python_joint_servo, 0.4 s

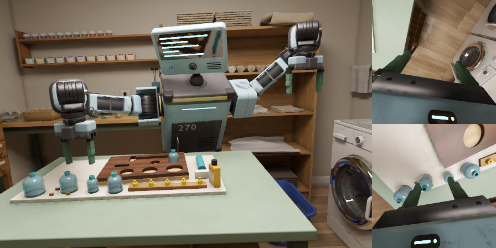R joints 142 63 -100 81 -82 98 -143, 545 -470 105, 0 1 -100, 33 95 1, 67. L joints 3 137 48 87 129 -99 30, 492 331 282, 0 0 -100, 0 100 0, 110. Torso joints 327. Base. Camera 1310 -259 344, -97 16 -19, 17 98 -4
right.servo_j([2.472, 1.102, -1.741, 1.410, -1.431, 1.717, -2.502])
right.gripper.move(0.067)
left.servo_j([0.056, 2.388, 0.832, 1.513, 2.260, -1.720, 0.530])
left.gripper.move(0.110)
torso.move(0.327)
base.move(0.000, 0.000, 0.000)

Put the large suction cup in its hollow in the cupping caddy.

right.servo_j([2.442, 1.087, -1.735, 1.272, -1.460, 1.709, -2.612])
